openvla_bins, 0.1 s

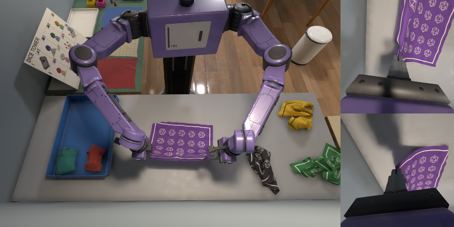R -108 185 807, 11 49 87, 4 -87 49, 2. L 199 192 800, -26 46 85, 4 -87 49, 3. Base. Camera 1757, -1 -42 -91

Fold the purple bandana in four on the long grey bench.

128 133 126 126 129 126 0 128 131 127 127 129 128 11 128 128 128
